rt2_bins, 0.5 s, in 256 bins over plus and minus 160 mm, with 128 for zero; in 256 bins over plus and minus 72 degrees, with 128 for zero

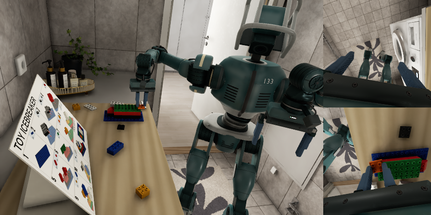R 174 -450 103, 0 0 -100, 58 -82 0, 24. L 438 79 222, 0 0 -100, 0 -100 0, 110. Base. Camera 1032 -122 562, -86 -23 -45, -31 94 12

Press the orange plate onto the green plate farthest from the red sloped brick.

0 113 110 119 128 128 119 219 128 128 128 128 128 128 0 128 128 128
